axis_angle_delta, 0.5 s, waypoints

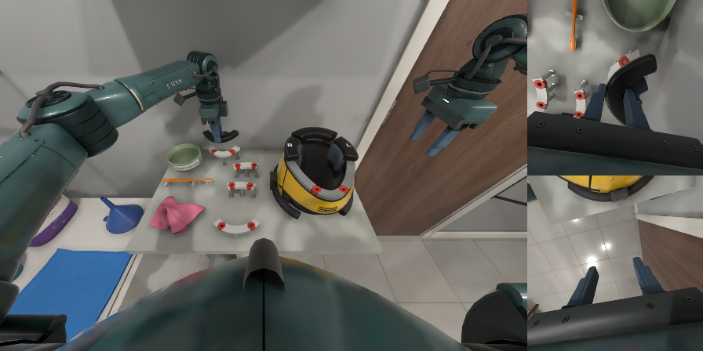R 470 -402 213, 0 0 -100, 100 0 0, 55. L 620 155 133, 0 0 -100, 100 0 0, 29. Base. Head 0 47. Camera 109 0 479, 68 0 -73, 0 -100 0

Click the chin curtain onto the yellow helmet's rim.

right position: 0.0 0.0 0.0
left position: -2.0 -2.9 8.1; rotation: 0.61 0.78 -0.10 0.1; gripper: 0.1
base: 0.0 0.0 0.0
head: 0.0 -0.1
